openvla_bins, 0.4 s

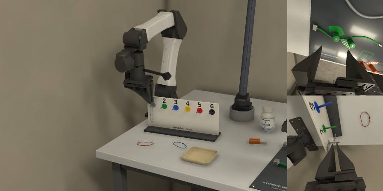R 26 18 1851, 8 92 39, -43 38 -82, 10. L 502 141 1478, 1 95 31, 90 13 -42, 75. Camera 748, -4 -94 -33

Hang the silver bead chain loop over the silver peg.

107 108 82 104 122 141 152 128 128 128 128 128 128 255
